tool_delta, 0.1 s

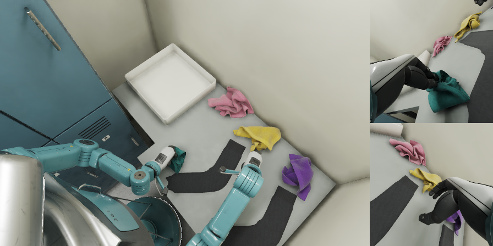R 191 841 201, 0 100 0, 58 0 82, 60, tips 15 9 124, 21 84 125, 4 84 125. L -111 880 262, 18 94 30, -46 35 -82, 0, tips 13 -40 125, 21 -49 125, 4 -49 124. Base. Camera 1744, -6 90 43, 100 7 0

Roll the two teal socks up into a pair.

R500500500500500500499t500500500i500500500m500501500 L502511503505500501501t506468485i498520491m501509496
